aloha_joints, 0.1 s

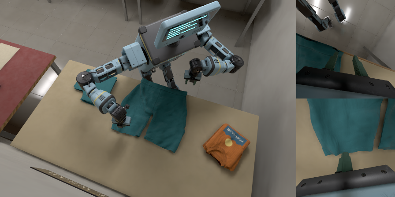R joints 88 93 -57 116 -88 90 -118, 379 -491 95, 0 0 -100, 62 79 0, 0. L joints 107 23 -73 134 90 -108 71, 316 71 110, 0 1 -100, 61 79 1, 46. Torso joints 363. Base. Camera 810 -495 1239, -41 19 -89, 46 89 -3
[1.868, 0.403, -1.272, 2.337, 1.563, -1.877, 1.243, 0.42, 1.534, 1.628, -0.996, 2.030, -1.543, 1.568, -2.065, 0.00, 0.363, 0.000, 0.000, 0.000]

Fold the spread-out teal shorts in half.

[1.930, 0.360, -1.357, 2.256, 1.545, -1.795, 1.148, 0.42, 1.495, 1.740, -1.059, 2.026, -1.522, 1.451, -2.094, 0.00, 0.362, 0.000, 0.000, 0.000]
